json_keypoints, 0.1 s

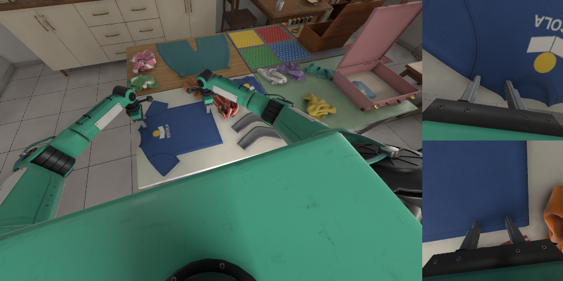R 688 -174 821, 0 0 -100, 100 -3 0, 50. L 698 206 821, 1 0 -100, -100 3 -1, 50. Base. Head -18 62. Camera 118 -19 1498, 44 -14 -88, -30 -95 0
{"right": {"points": [688.1, -174.5, 941.1, 653.5, -173.3, 821.0, 723.4, -175.5, 821.2]}, "left": {"points": [697.5, 206.5, 940.7, 663.2, 207.2, 820.5, 733.2, 205.4, 820.9]}, "base": [0.0, 0.0, 0.000], "head": [-0.310, 1.081]}

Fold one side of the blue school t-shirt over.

{"right": {"points": [688.2, -174.1, 939.0, 653.6, -172.8, 818.9, 723.5, -175.1, 819.2]}, "left": {"points": [697.6, 206.9, 938.5, 663.3, 207.6, 818.3, 733.3, 205.8, 818.7]}}
